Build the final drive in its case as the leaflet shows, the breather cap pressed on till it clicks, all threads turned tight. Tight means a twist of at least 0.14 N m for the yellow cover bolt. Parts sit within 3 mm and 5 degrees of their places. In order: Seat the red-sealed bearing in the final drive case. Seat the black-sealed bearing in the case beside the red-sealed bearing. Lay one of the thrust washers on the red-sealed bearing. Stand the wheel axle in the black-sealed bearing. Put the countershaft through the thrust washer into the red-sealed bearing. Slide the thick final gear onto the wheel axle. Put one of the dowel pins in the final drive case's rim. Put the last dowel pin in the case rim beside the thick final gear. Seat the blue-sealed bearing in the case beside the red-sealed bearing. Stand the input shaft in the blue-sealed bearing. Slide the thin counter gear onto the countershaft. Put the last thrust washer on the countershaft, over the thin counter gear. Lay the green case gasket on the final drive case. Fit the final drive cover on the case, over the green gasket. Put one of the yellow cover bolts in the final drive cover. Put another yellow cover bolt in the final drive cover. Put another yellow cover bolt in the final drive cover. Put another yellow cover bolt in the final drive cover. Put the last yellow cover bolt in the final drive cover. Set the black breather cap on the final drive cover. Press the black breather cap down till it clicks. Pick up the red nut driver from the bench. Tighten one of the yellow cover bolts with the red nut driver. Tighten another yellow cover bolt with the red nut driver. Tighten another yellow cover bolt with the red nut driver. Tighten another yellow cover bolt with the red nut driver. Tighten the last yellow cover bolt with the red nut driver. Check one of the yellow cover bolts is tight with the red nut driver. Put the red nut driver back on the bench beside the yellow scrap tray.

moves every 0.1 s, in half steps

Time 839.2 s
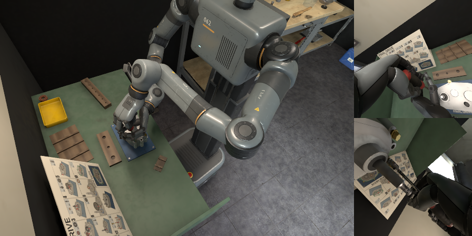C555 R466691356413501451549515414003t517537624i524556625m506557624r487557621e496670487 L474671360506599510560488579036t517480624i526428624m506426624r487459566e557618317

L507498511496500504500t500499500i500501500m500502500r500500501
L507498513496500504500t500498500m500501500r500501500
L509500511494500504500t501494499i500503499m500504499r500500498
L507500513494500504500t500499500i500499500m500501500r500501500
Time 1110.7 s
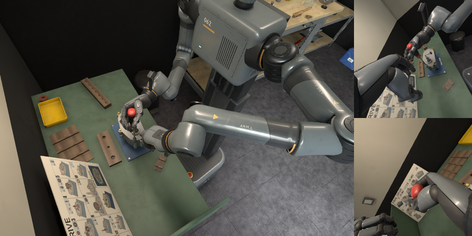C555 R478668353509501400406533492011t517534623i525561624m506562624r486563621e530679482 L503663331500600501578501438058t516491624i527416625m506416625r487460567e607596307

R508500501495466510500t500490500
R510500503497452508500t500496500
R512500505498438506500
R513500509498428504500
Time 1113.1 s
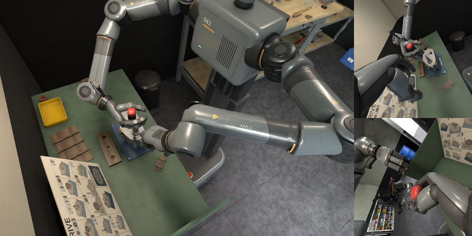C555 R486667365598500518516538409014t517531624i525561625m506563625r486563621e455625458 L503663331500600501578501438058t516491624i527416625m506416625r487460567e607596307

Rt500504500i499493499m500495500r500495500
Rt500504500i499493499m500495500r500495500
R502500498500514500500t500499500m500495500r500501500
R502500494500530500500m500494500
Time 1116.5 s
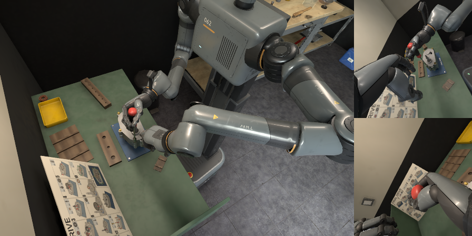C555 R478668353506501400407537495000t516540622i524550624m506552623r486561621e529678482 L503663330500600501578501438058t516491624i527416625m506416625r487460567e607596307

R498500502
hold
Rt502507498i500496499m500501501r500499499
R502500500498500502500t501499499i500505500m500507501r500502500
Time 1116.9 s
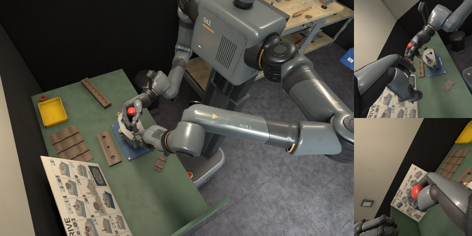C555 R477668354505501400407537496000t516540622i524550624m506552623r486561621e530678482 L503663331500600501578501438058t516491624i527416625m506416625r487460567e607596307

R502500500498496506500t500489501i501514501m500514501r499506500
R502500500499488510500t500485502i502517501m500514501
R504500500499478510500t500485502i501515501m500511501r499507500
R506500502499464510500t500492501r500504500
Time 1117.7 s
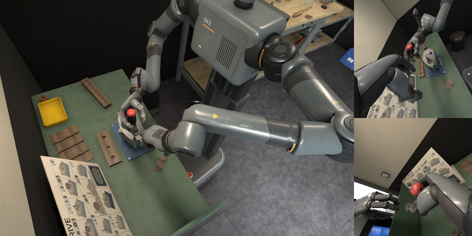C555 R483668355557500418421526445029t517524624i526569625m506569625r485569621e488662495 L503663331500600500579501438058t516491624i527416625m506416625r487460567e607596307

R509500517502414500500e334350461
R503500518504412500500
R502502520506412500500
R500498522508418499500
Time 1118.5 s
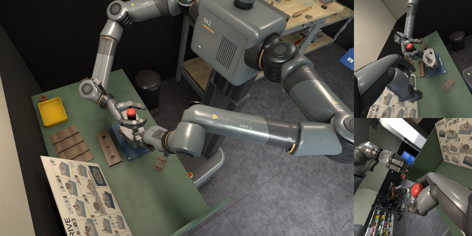C555 R486667365599500514513534407029t517524624i526569625m506569625r485569621e456629462 L503663330500600501579501438058t516491624i527416625m506416625r487460567e607596307

hold
hold
hold
Re496490496
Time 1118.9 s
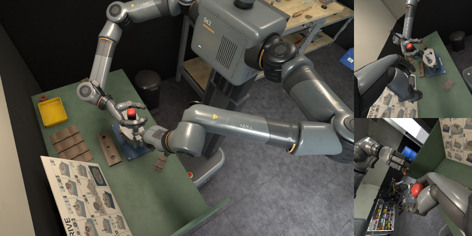C555 R486667366598500518517534408029t517524624i526569625m506569625r485569621e456629460 L503663331500600501578501438058t516491624i527416625m506416625r487460567e607596307

Re491472489
Re489460485
Re489458481
Re491458481
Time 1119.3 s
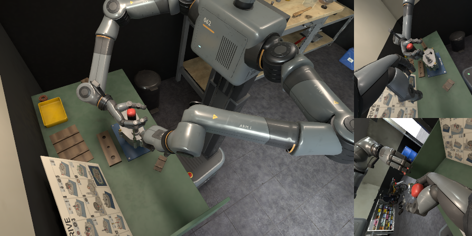C555 R486667366598500518517534408029t517524624i526569625m506569625r485569621e454621457 L503663330500600501578501438058t516491624i527416625m506416625r487460567e607596307

Re494458479
R500500500e496460478
Re497476482
hold
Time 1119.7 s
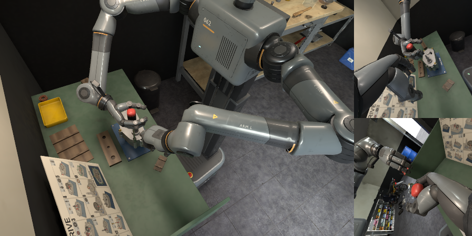C555 R486667366598500518517534408029t517524624i526569625m506569625r485569621e453614453 L503663331500600501578501438058t516491624i527416625m506416625r487460567e607596307

hold
hold
hold
hold
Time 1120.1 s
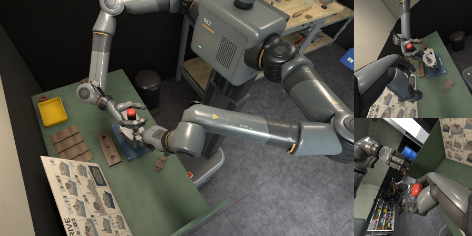C555 R486667366598500518517534408029t517524624i526569625m506569625r485569621e453614453 L503663331500600501578501438058t516491624i527416625m506416625r487460567e607596307

hold
R500500500504502502500t500505500i500496500m500497500r500497500
R498500498506502502500t500507500i499494500m500494500r500495500
hold
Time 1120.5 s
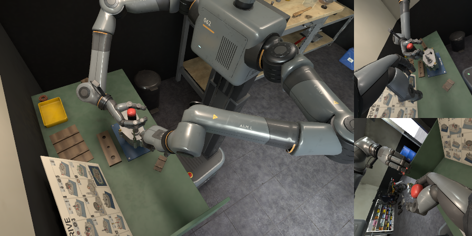C555 R486667366599501517516537408023t517527624i525566625m506567625r486567621e453613453 L503663331500600501578501438058t516491624i527416625m506416625r487460567e607596307

R500500500502500500500t500506500i499494500m500494500r500495500
R500500500502498500500t500505500i499494500m500494500r500495500
Rt500505500i499494500m500494500r500495500
R502500500t500505500i499494500m500494500r500495500
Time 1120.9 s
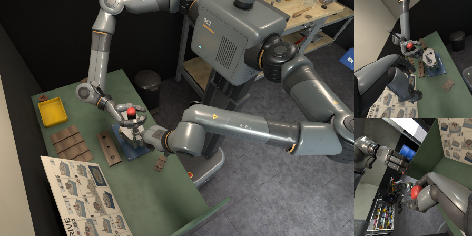C555 R486667365598500518516538409009t517534624i525559625m506559625r486561621e453613452 L503663331500600501578501438058t516491624i527416625m506416625r487460567e607596307

R502500500500502500500t500505500i499494500m500494500r500495500
R500500498500514500500t500505500i499493500m500494500r500495500
R500500494500530500500t500503499i500497499m500499499r500499500
R501500492500548500500t501507497i500496497m500500498r500498499
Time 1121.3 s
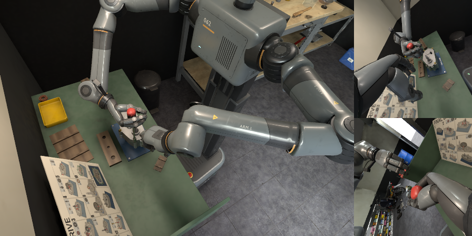C555 R486668364600500507506537408000t517537624i524554626m506553625r486558621e452613457 L503663330500600501579501438058t516491624i527416625m506416625r487460567e607596307

R499500490500560500500t501512495i500494496m500499498r500497499
R497498486498572500500
R495498484498578500500t501511497i500495498m500498500r500498499
R497500490502564498500e537568597
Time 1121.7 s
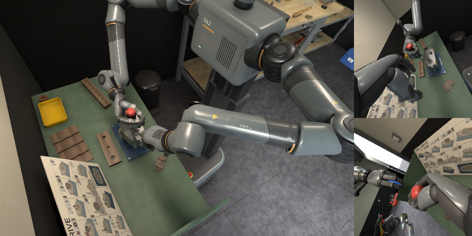C555 R485667359591500458460536415000t517542622i524552624m506552623r487557621e455619479 L503663331500600501578501438058t516491624i527416625m506416625r487460567e607596307

R500502494502546498500e545580574
R503502492502536498500m500498499r500499500
R501502492502536498500t502510496i499494497r500499500
R494500494500540498500r500499500e625658544
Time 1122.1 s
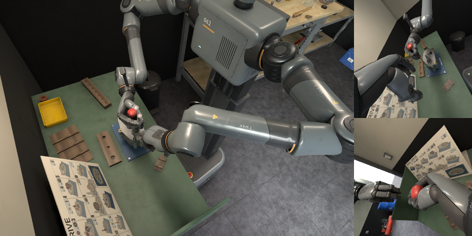C555 R485668356574500433438537431000t516542623i524552624m506552623r486558621e468641493 L503663330500600501579501438058t516491624i527416625m506416625r487460567e607596307

R490500495500550498500e663664520
R488502495500562498500e693654490
R484502495500568498500e713628462
R484500493498568496500e724594431
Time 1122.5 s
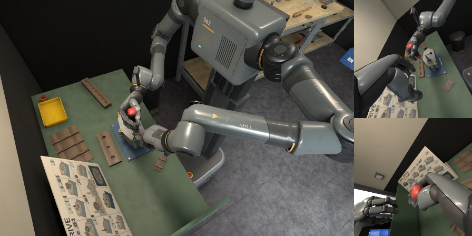C555 R481668354542501409415536462000t517542622i524552624m506552623r486558621e505671493 L503663331500600501578501438058t516491624i527416625m506416625r487460567e607596307

R484502495498562496500e701556421
R488502497498550498500e654522427
R492500499500534500500t501507498i500496499m500501500r500499500e600504447
R496500500500516502500t501497500i500504500m500507501r500504500e548498474
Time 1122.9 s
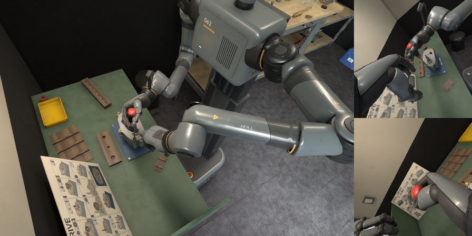C555 R477668353507501400407536494000t517542622i524552624m506552623r486558621e537679479 L503663330500600501578501438058t516491624i527416625m506416625r487460567e607596307

R500502500498500504500t500486501i501513501m500509500r500505500
R502500500497488508500t500483501i501513500m500515501r499510500
R504500500497476510500t500484501i501513501m500512501
R508500503497462510500t500492501
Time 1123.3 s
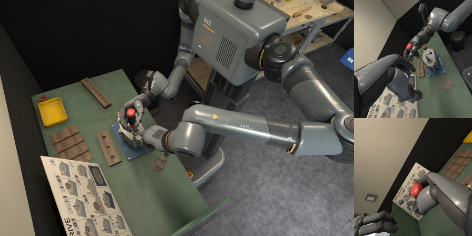C555 R478668353515500401406531486022t517527623i525565624m506566624r486567621e531678483 L503663331500600501578501438058t516491624i527416625m506416625r487460567e607596307

R512500505497448508500
R514500507498434506500i500501500e300428567
R513500509500430504500e294392547
R509500511500438502500
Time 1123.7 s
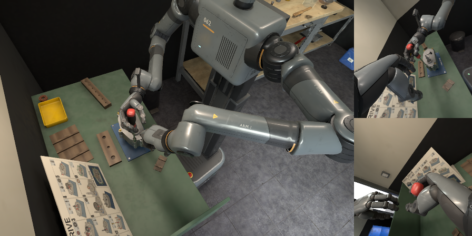C555 R483668355557500418420526445028t517524624i526569625m506569625r485569621e492664495 L503663331500600500579501438058t516491624i527416625m506416625r487460567e607596307

R507500509502446500500
R505500508502448500500e360350461
R501500512502448500500e390360440
R499500514504446500500e421384430
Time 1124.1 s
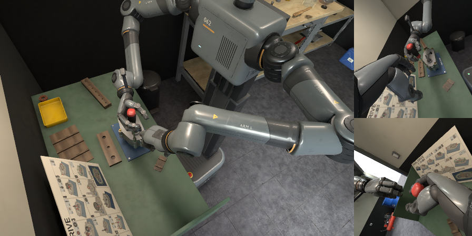C555 R486668358584499446448526419028t517524624i526569625m506569625r485569621e462635488 L503663331500600501579501438058t516491624i527416625m506416625r487460567e607596307

R499500514504446500500e446414422
R503500514506440500500t500507500i499494500m500495500r500495500e462436415
R505500516508430501500e474456398
R505502516510430501500i499494500m500495500r500495500e484470391
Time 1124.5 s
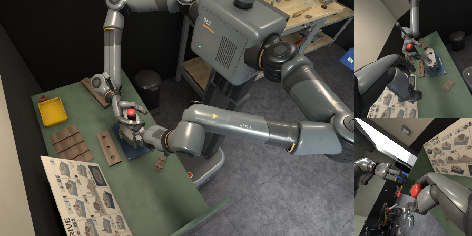C555 R486667363599500487487529405020t517529624i525565625m506566625r486566621e454621470 L503663331500600500578501438058t516491624i527416625m506416625r487460567e607596307

R501502514512440501500t500506500i499494500m500495500r500495500
R501500510512458503500t500505500i499494500m500495500r500495500
R502500504510480503500t500505500i499494500m500495500r500495500
R502502500506502502500t500506500i499493500m500494500r500495500
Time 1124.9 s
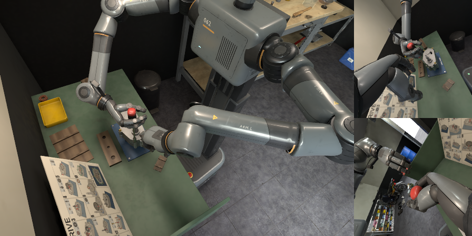C555 R486667365598500517516536408008t517535624i524558625m506560625r486560621e453618455 L503663330500600501579501438058t516491624i527416625m506416625r487460567e607596307

R504502498504520500500t500501500i499493500m500495500r500500499
R502500494502538500500m500494499
R501502490500554500500t500504499i500497499m500499500r500499500
R499500486500566500500t501510497i499494497m500499499r500501500
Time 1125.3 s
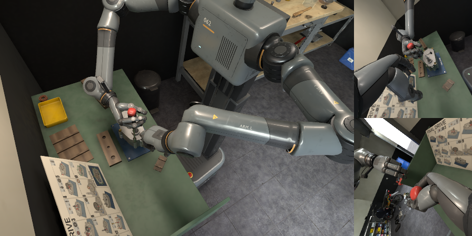C555 R486668363600500491492537407004t516534624i524555626m506554624r486560620e453618467 L503663330500600501579501438058t516491624i527416625m506416625r487460567e607596307

R497500484500576500500t502515496i499491496m500499499r500499500
R495500486500574500500t502517495i499489496r500498499
R497500490502562500500i499490496m500498499r500499500
R499502492502552498500i499490496
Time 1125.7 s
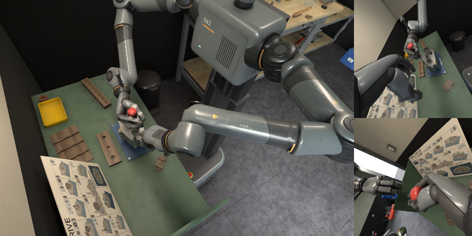C555 R485668358583501444448537423000t516538623i524553626m506553623r486559620e460630488 L503663331500600501578501438058t516491624i527416625m506416625r487460567e607596307

R497502492500550498500t503514496
R493502491500556500500e646664537
R486502493500566500500t504513496i499491496r500499500e678662509
R482500495500570498500e698642477
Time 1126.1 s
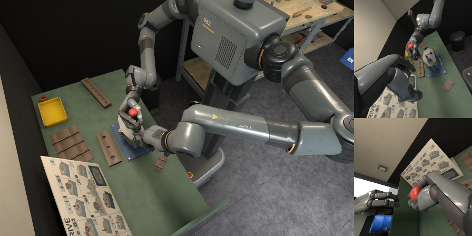C555 R482668355554501416422537450000t516538623i524553626m506552623r486559621e488661496 L503663331500600501579501438058t516491624i527416625m506416625r487460567e607596307

R482500495498570498500e713612448
R484500495498564498500e704574427
R488500497500552498500t503512497i499491496r500498499e666538428
R490500499500536500500t502507498i500495498r500499500e608514446
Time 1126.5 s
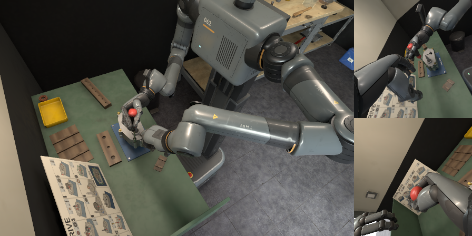C555 R478668353513501401408537488000t516538623i524552625m506552623r486558621e527678484 L503663330500600501578501438058t516491624i527416625m506416625r487460567e607596307

R494500500500518502500t500501500i500499500r500501500e552504472
R498500502500502506500t500499500i500501500m500501500
R502500504499490508500t500499500i500502501m500502500r500503500
R506500502497478510500t500499499i500502500m500503500r500503500
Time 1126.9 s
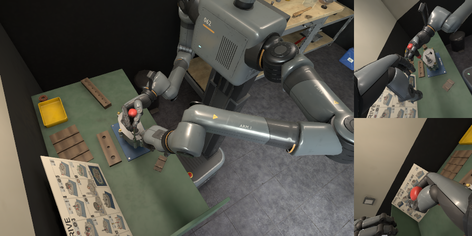C555 R478668353509501400406533492002t516535623i524554626m506553623r486559620e531678482 L503663331500600501578501438058t516491624i527416625m506416625r487460567e607596307

R508500501497464510500t500499499i500505501m500504500r500504500
R510502503499450508500t500492500i501514501m500509501r499508500
R514500505498434506500t500487501i502517500m500513501r499511500
R513500509498426504500t501490501i501514499m500511501r499508500
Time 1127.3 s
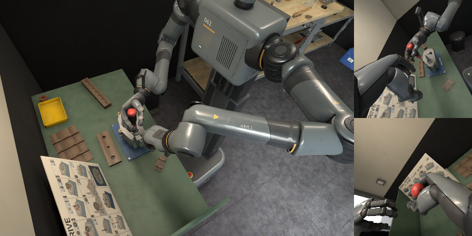C555 R482668354544500410414527457018t516529623i525565627m506562624r486568620e501670493 L503663331499600501579501438058t516491624i527416625m506416625r487460567e607596307

R509500513500426502500t501496501i500504498m500507501r500503500
R507500515502426502500r500498500
R505500516504426500500t500501500
R501498518504426500500m500501500e404384421
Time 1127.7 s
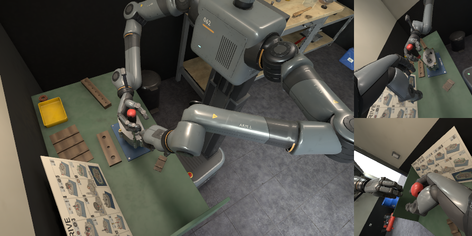C555 R486668358585499447449526418028t517524624i526569625m506568625r485569620e465640489 L503663331500600500579501438058t516491624i527416625m506416625r487460567e607596307

R501498518506426500500t500506500i499494500m500495500r500497500
R502500520510422499500t500505500r500496500
R501500518512426501500i499494500m500495500
R499500514512440503500t500504500i499494500m500495500r500496500
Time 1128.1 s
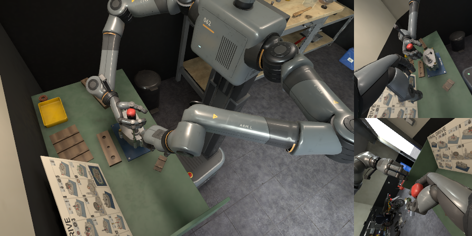C555 R486667364600500498499531405018t517529624i525563625m506564625r486566620e455627468 L503663331500600500578501438058t516491624i527416625m506416625r487460567e607596307

R501500508510458503500t500504500i499494500m500495500r500496500
R502500504510478501500t500504500i499494500m500495500r500496500
R502500504508492501500t500505500i499494500m500495500r500496500
Rt500505500i499494500m500495500r500496500
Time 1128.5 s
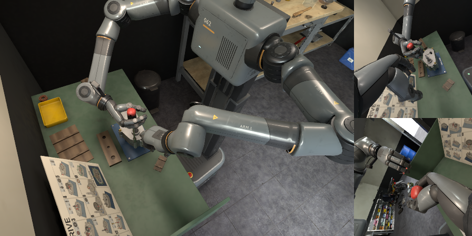C555 R486667366598500518517537409007t517534624i524557625m506558625r486561621e454624458 L503663330500600501578501438058t516491624i527416625m506416625r487460567e607596307

Rt500505500i499495500m500495500r500496500
Rt500505500i500496499m500495500r500501500
Rt500503498i500497498m500500499r500501500
Rt501507497i500495498m500500499r500499500
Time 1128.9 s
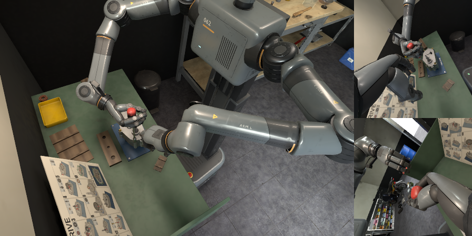C555 R486667366598500518517537409000t517538624i524551625m506553625r486560621e454624458 L503663331500600501578501438058t516491624i527416625m506416625r487460567e607596307

Rt501511495i499493497m500499498r500499500
R500500500
Rt501509497r500499500
hold
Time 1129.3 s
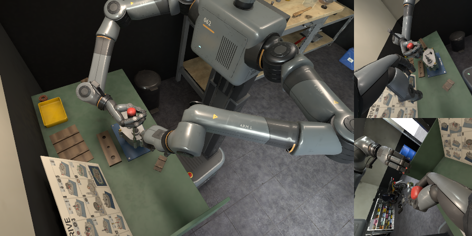C555 R486667366598500518517537409000t516541622i524550624m506552623r486560621e454624458 L503663331500600501578501438058t516491624i527416625m506416625r487460567e607596307

Rt501504499i500496499m500500501
Rt501503500i500497499m500501501
R500502500t501505498i500496498
R500502498500514500500t502507498i500495498m500500499r500499500
R500502494500530500500t502509497i500494498m500499499
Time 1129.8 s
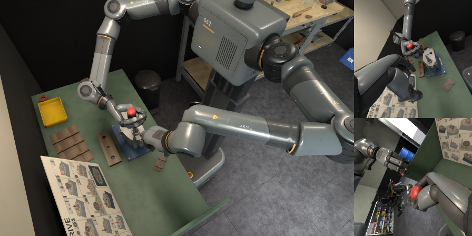C555 R486668365599500511510537408000t517541622i524551624m506553623r486559621e454624460 L503663330500600501579501438058t516491624i527416625m506416625r487460567e607596307

R501500490500546500500r500498499
R499500488500558500500m500499500
R497500486500570498500t501509497i499493497e517508598
R495500484500578498500m500499500r500500501
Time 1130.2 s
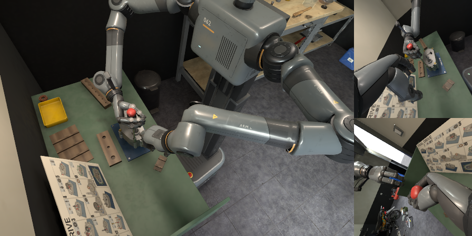C555 R485668360594500466469537413000t516541622i524551624m506552623r486558620e456626477 L503663331500600501578501438058t516491624i527416625m506416625r487460567e607596307

R495500486500574500500t502509497
R497502490500564500500
R497502490500558498500r500498499
R493500489500562498500r500497499
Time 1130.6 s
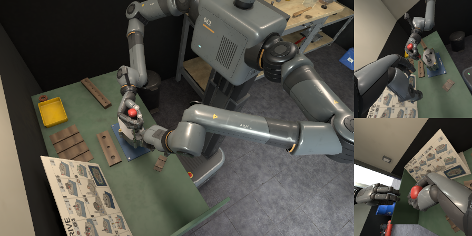C555 R484668356569501427432537436000t516541622i524551624m506552623r486558621e470644493 L503663331500600501578501438058t516491624i527416625m506416625r487460567e607596307

R487500491500568498500
R483500493500570498500m500499500r500499500e696644481
R482500495500570498500r500499500e700612451
R484500497498564498500e685574438
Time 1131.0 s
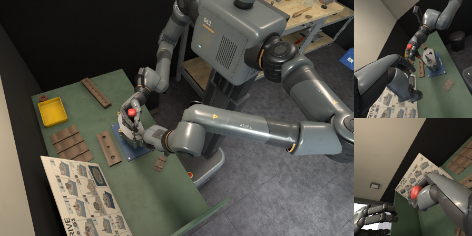C555 R479668354526501403410537476000t516541622i524550624m506552624r486558621e507673491 L503663331500600501578501438058t516491624i527416625m506416625r487460567e607596307

R488500497498552498500e655542435
R492502497500536500500t502507498i500495498m500500499
R494500500500518502500t501499500i500503500m500507501r500504500
R498500502498502506500t500488501i501514500m500509500r500505500
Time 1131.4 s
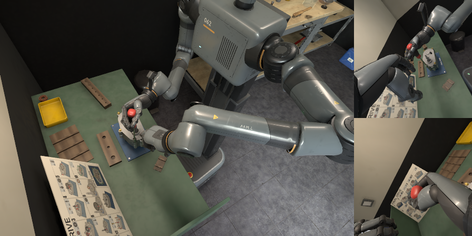C555 R477668353505501400407535495000t517540622i524552624m506555624r486559621e531679481 L503663330500600501578501438058t516491624i527416625m506416625r487460567e607596307

R502500502497490508500t500484501i502518500m500515501r499510500
R504500500499478510500t500485501m500512501r499509500
R508500501497462510500
R512500503497448508500t500497500
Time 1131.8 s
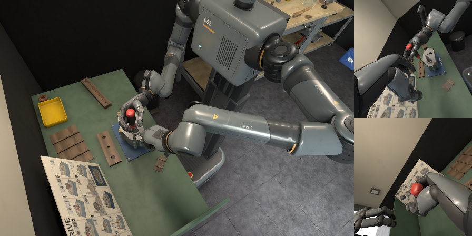C555 R479668353527500404408529474027t517525623i526569624m506568625r485569621e519677487 L503663331500600501578501438058t516491624i527416625m506416625r487460567e607596307

R514500507498436506500
R515500509498426504500
R513500513500420502500
R507500515502420502500
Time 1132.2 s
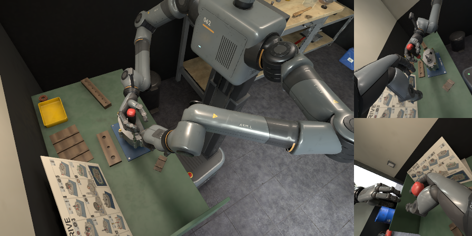C555 R485668356573499432434525429028t517524623i526569624m506569625r485570621e479655494 L503663331500600500579501438058t516491624i527416625m506416625r487460567e607596307

R501498516504422500500
R501498518504422500500e408390415
R500498520508422501500e441428403
R502500520510422501500e462452393
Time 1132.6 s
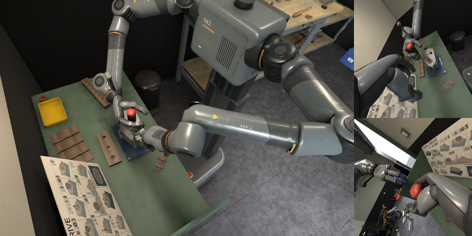C555 R486668362598500483483528406028t517524623i526569624m506569625r485570621e458632478 L503663330500600501579501438058t516491624i527416625m506416625r487460567e607596307

R501500518512432501500
R501500512512444501500
R501500508508464501500
R502500504504484502500
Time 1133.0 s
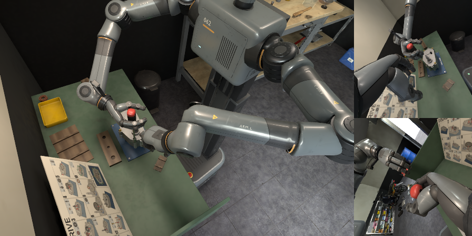C555 R486668365599500517516534407028t517524623i526569624m506569625r485570621e455627460 L503663330500600501579501438058t516491624i527416625m506416625r487460567e607596307

hold
R502500502
Rt500502500m500499500r500499500
R502500498502500500500t500506500i500496500m500495500r500495500
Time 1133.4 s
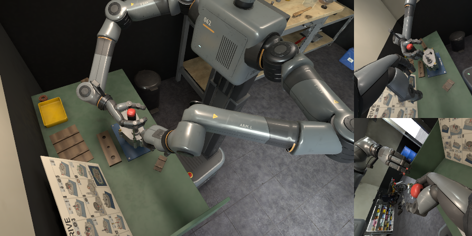C555 R486668366598501517516535408027t517525623i526569624m506568625r485569621e455627459 L503663331500600501578501438058t516491624i527416625m506416625r487460567e607596307

R502502498504500500500t500505500
R502502498504500500500t500504500i500496500m500495500r500495500
R502500500t500504500i500496500m500495500r500495500
R500498502500498500500i500496500m500495500r500495500
